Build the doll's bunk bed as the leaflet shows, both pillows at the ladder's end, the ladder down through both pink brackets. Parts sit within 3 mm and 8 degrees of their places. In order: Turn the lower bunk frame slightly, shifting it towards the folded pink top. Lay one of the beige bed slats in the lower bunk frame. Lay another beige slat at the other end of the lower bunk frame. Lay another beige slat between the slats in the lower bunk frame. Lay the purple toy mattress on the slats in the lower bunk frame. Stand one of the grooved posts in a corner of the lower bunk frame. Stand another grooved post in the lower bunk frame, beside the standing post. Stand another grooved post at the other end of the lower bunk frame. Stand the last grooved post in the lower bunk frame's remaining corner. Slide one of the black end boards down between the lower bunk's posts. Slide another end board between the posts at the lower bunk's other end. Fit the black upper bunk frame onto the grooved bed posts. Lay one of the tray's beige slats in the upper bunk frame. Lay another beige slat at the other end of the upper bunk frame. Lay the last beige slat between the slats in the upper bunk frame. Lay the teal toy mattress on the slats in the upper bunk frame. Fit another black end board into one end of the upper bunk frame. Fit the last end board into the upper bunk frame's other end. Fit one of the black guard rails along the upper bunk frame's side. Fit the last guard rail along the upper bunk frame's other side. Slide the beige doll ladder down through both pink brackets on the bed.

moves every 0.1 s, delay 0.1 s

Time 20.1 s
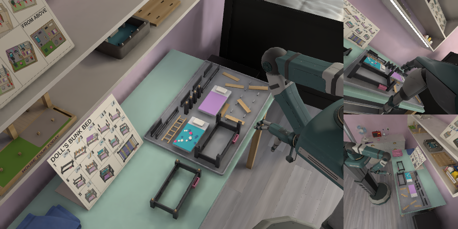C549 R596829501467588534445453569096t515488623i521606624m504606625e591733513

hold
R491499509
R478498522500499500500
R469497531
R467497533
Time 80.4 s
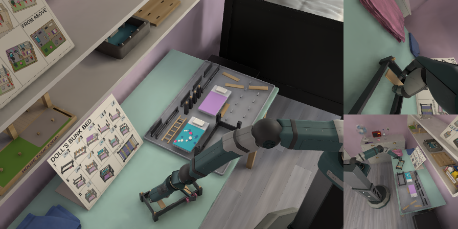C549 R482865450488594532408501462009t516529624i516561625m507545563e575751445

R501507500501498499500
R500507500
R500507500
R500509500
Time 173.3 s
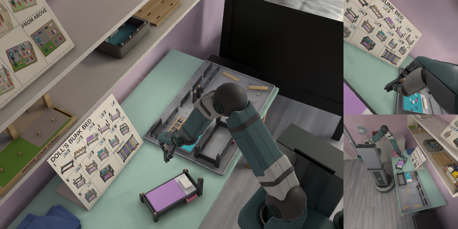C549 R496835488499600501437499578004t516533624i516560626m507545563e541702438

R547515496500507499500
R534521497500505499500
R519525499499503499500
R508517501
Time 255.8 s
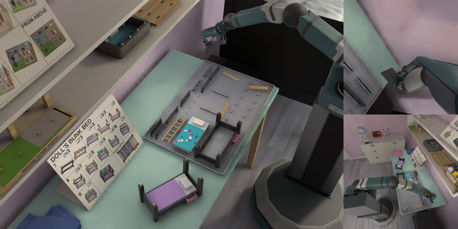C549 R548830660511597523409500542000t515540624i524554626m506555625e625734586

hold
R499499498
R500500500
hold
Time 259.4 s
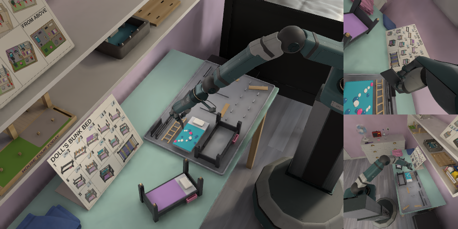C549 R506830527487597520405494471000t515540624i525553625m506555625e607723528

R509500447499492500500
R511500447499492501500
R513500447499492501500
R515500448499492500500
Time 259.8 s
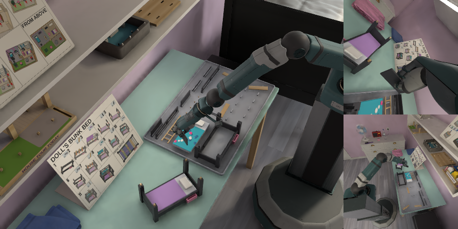C549 R510830504484597518409493460000t515540624i525553625m506555625e608721518

R516500448499492500500
R517500449499492500500
R518502452499493500500
R514512465499495500500
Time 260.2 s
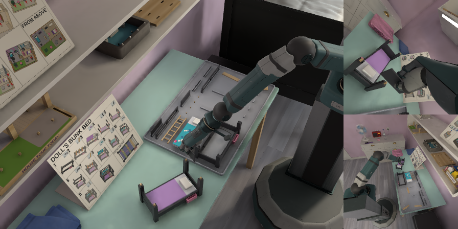C549 R516830482482597515414492449000t515540624i525553625m506555625e611720509

R508521480499497500500
R503516491
R502506496
hold
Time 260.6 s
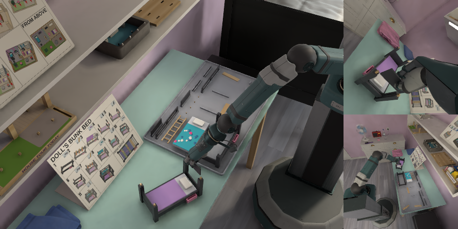C549 R519836475482597513416492446000t515540624i525553625m506555625e610724506

Rt503519492
R500498500
R500486500
R500474500
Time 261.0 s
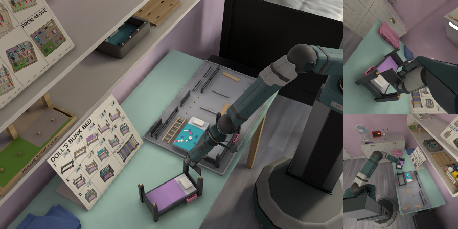C549 R519836474482597513416492446000t515540624i525553625m506555625e611722506

R500480500
R500493500
hold
hold
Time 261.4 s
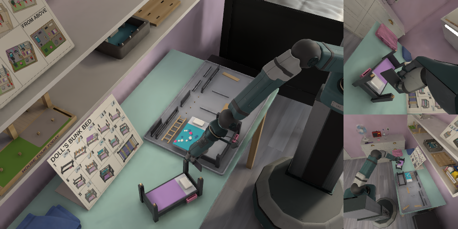C549 R519829474481597513416491446000t515540624i525553625m506555625e612719507

B501500500
B510500500
B524500500
B538500498
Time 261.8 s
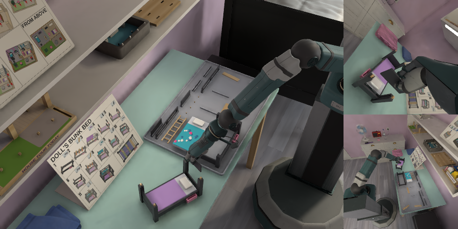C549 R518828472481597513417491446000t515540624i525553625m506555625e610719502

B544500497
B541500498
B530500498
B514500499
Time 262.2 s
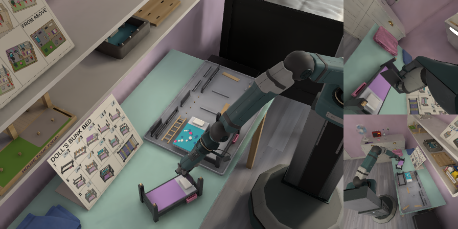C549 R509829456482597513416492446000t515540624i525553625m506555625e601719488

hold
hold
hold
hold
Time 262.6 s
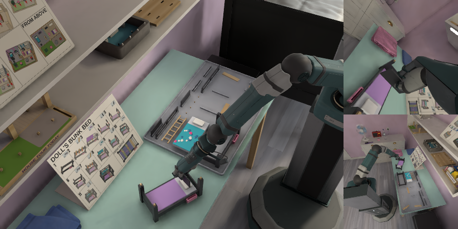C549 R508829456482597513416491446000t515540624i525553625m506555625e601719488

hold
hold
R511500517500501501500
R522502533501503501500
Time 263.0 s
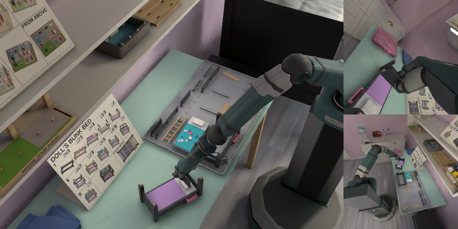C549 R508829456481597513416491446000t515540624i525553625m506555625e601717489

R526502540501503502500t504520492
R524504537501503502500
R516513526
R508521514501501500500
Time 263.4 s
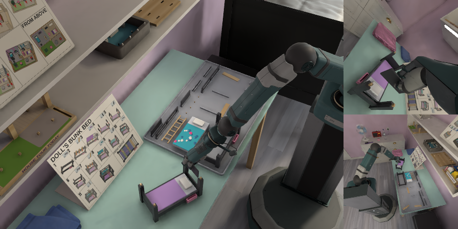C549 R519831472479597516414489450000t515540624i525553625m506555625e604712494

R502516507
R500506503
hold
hold
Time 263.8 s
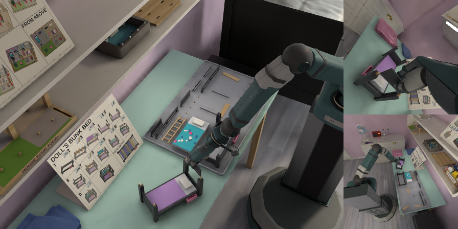C549 R520836474479596516414490450000t515540624i525553625m506555625e602714495

R499502501500500499500
R499505501
R499506501
R499506501
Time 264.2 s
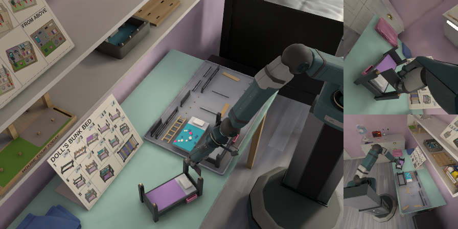C549 R520837474480597517414491450000t515540624i525553625m506555625e601715495

R500506501
R500505501500500500500
R500504500
R500503500
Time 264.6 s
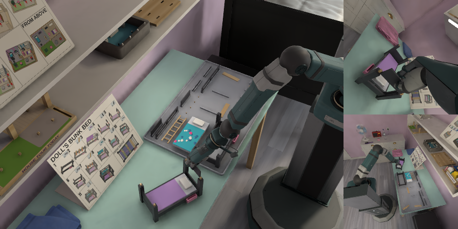C549 R520840475480597517414491451000t515540624i525553625m506555625e600717495

R500502500
hold
hold
hold
R500508499
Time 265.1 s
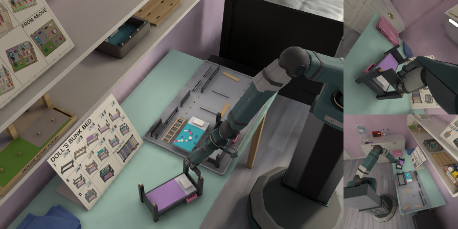C549 R520840475480597517414491451000t515540624i525553625m506555625e600717495

R500515499
R500518500
R501518500
R501518500
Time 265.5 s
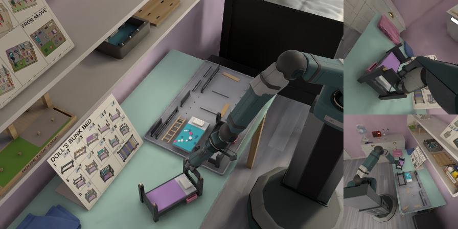C549 R520847475480597517414491451000t515540624i525553625m506555625e597723494

R500518500
R500518500
R500518500
R500515499
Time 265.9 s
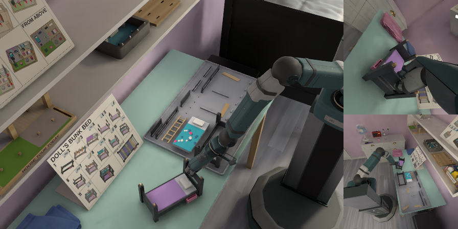C549 R520855475480597517414491451000t515540624i525553625m506555625e595729493

R500510499
R501505500
hold
hold
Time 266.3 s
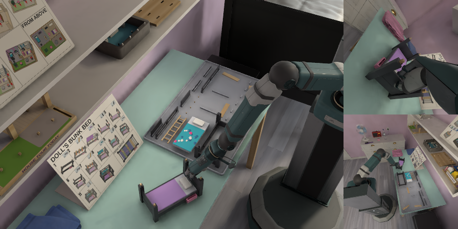C549 R520858474480597517414491451000t515540624i525553625m506555625e594731493

R500502500
hold
hold
Rt503515495i497492497m500494498
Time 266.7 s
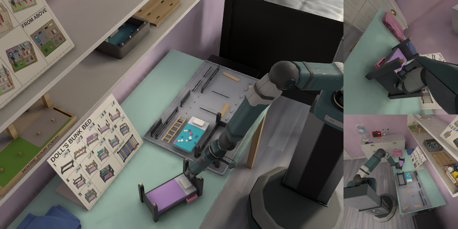C549 R520858474480596517414490451000t515540624i525553625m506555625e594731493

Rt501505498i499497499m500498499
Rt500499500i500501500m500501500
Rt500497500i501503500m500503500
Rt500495500i501505500m500505500
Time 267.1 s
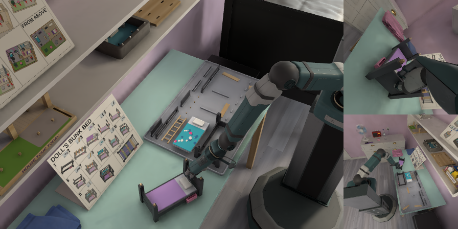C549 R520858474480597517414491451003t515537624i525555625m506556625e594732493

Rt500493500i501509500m500508500
Ri499507500m500505500
Ri499504500
R500498500
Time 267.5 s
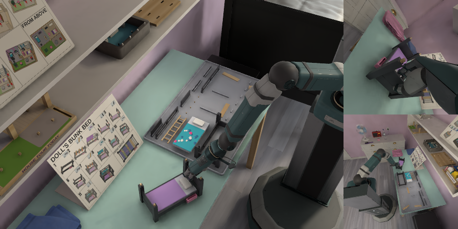C549 R520859474480597517414491451017t515531624i524563625m507563625e594732493

R501489500
R501478500
R501467500
R500461501
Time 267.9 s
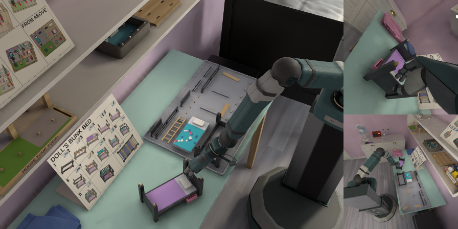C549 R520850474480597517414491451017t515531624i524563625m507563625e597724494

R500459501
R500461500
R500476500
R500492500
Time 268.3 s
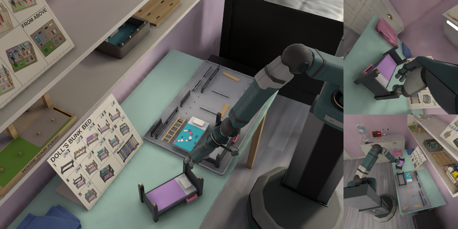C549 R520835475480596517414491451017t515531624i524563625m507563625e602713495

hold
hold
hold
Rt500493502i500511501m500504501
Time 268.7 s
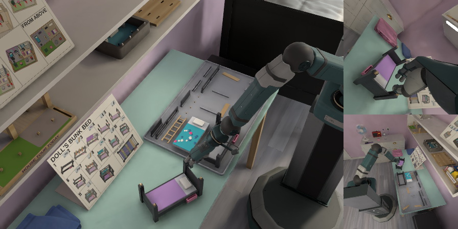C549 R520835475480597517414491451017t515531624i524563625m507563625e602713495

Rt498471502i500534499m500523502
Rt499452495i500549492m499547495
Rt500444483i498550484m498557485
Rt500459481i496532485
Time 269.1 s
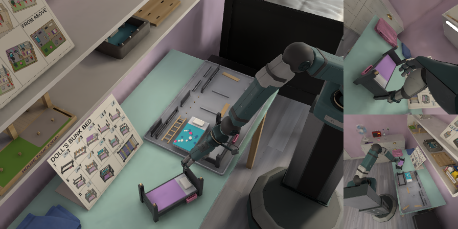C549 R520835475480597517414491451096t514487622i524610619m506606622e602713495

Ri497520488
Rt501493493m499510493
Rt501497497
R501500502500501499500t501502503i500494505m499496504
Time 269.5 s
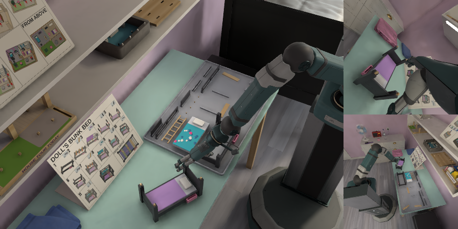C549 R520835475480597517414491451096t515465607i521629608m504629609e602713495

R507503514496506498500t501511509i500488509m500489509
R514507527493513498500t501507505i500496502m500499500
R517509533491515497500t500501501i500495504m500497503
R517509534491516497500t500500499i500497503m500497503
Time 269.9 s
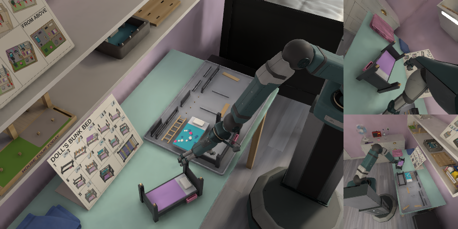C549 R525837484485598511407490465096t516471613i521622613m504624613e602712499

R517509533492516497500t500501500i500496503m500496504
R517509533492516497500t500503501m500496502
R517509533492516497500m500498501
R517509533492516498500t500501501
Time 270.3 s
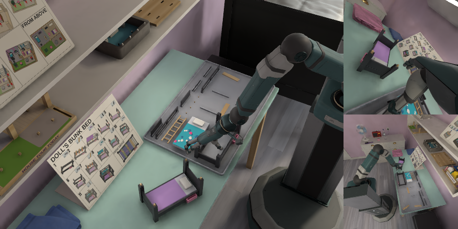C549 R533841497491600501401491490096t515473613i521618616m504619618e602711506

R517509533492516498500t500499500i500499500m500499500
R517509533492516498500t500503502i500495503m500497501
R516508533492516499500t500501501i500500501m500501500
R517508532492516499500i500501500m500500501
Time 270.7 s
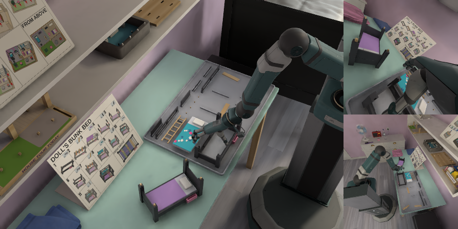C549 R541845510491599490401493516096t515475615i521615618m504617618e602711514

R517509531493516499500t500507504i500496502m500498501
R516509531493516499500t500501500i500501499m500500499
R516509531493516499500m500501499
R516510530493516500500
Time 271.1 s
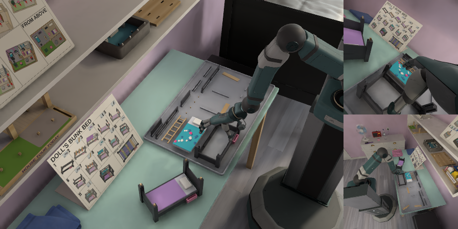C549 R548849522489598481408497539096t516477616i521616617m504617618e601713522

R513518523495512500500
R508524515497507500500
R503518507499504500500
hold
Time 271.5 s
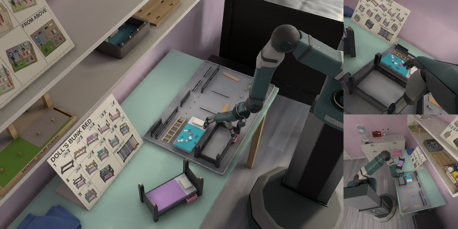C549 R551857529486596477414500551096t516476616i521618617m504618618e598720527

R501500502500500500500
hold
R500500500
hold
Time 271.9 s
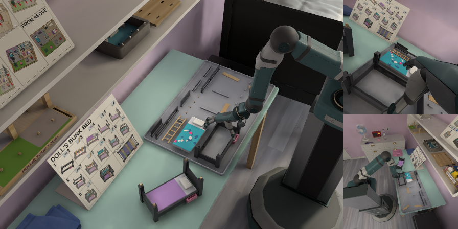C549 R552857529486596477414500551096t516476616i521618617m504618618e598720527

hold
hold
R499500500
hold
hold
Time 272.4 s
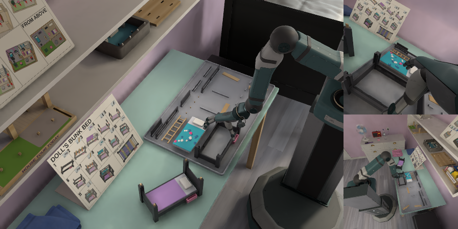C549 R551857529486596477414500551096t516476616i521618617m504618618e598720527

hold
R500510499
R500520499
R500522500
R500519500
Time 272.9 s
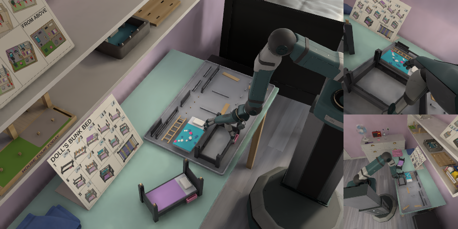C549 R551862529486596477414500551096t516476616i521618617m504618618e595726527

R500516500
R501515500
R500515500
R500514501
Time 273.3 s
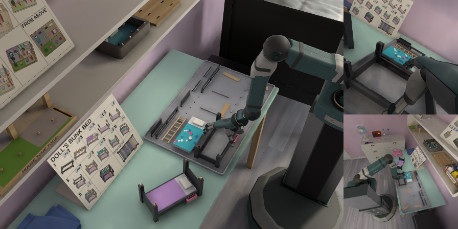C549 R551869529486596477414500551096t516476616i521618617m504618618e593732528

R500508500
R500502500
hold
Rt500501502i500496503m500495503
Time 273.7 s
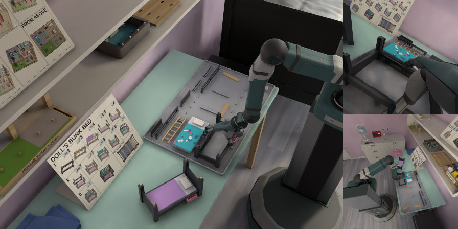C549 R551872529486596477414500551096t516476616i521618617m504618618e592735528

Rt500504503
Ri500495503m500495503
Rt500504502i500494503m500496503
Ri500495503m500496503
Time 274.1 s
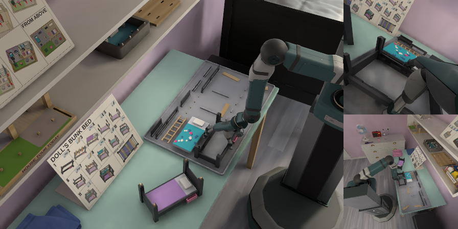C549 R551872529486596477414500551096t515480618i521612620m504613621e592735528

Rt500502501i500499501m500496503
Rt500497498i500501499m500495502
Rm500495502
Rt500506502i500494502m500497500
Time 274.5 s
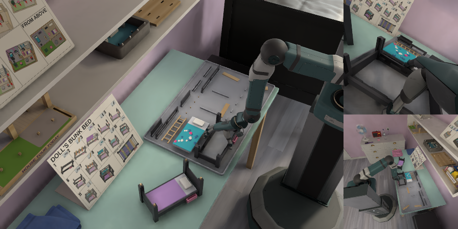C549 R551872529486596477414500551096t515478618i521612620m504609624e592735528

Rt500522507i500484506m500493501
Rt500536507i499475506m500488501
Rt501539505i499474505m500484501
R499500500t501538505i499474505
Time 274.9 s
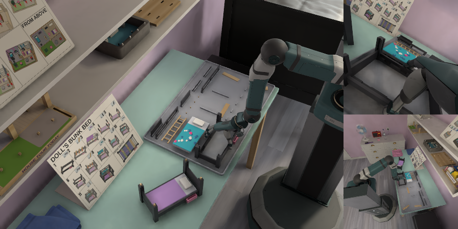C549 R552872529486596477414500551096t515484620i521608622m504608624e592734528

R500494500i499474505m500483501
R500487501
R500477501i499473505
R500470500
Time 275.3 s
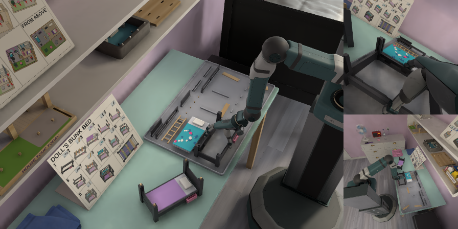C549 R552867529486596477414500551096t516485621i521609622m504608624e594729527

R500463500
R500458500
R500456500
R500456500t499535503m501480502
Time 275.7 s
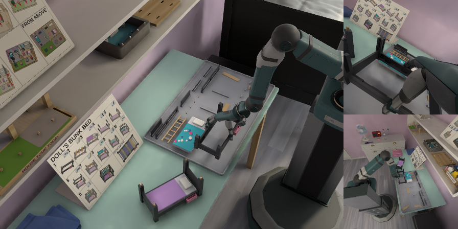C549 R551850529486596477414500551096t516485622i521611621m504610624e602713526

R500456499
R500459499
R500475499t498533503i499470506m500478502
hold
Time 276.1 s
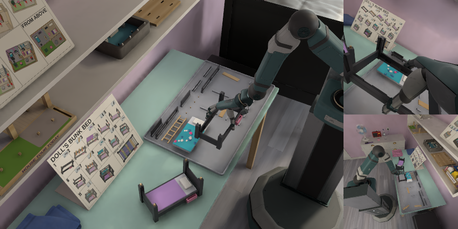C549 R552834529486596477414500551096t516486622i521611621m504610624e612700524

R499500500
hold
R500499499t497532503i500469506m501478502
B504500499
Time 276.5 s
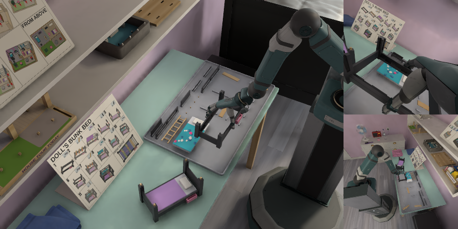C549 R551834529486596477414500551096t516486622i521611621m504610624e612700524

B511500499
B519500500
R500500499 B527500500
B535500500
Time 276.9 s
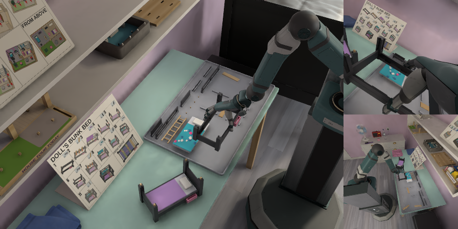C549 R548834522486596477414500551096t516486622i522611621m505610624e608700517

Rt498531503m500477502 B541500500
B547500500
B553500500
B559500500
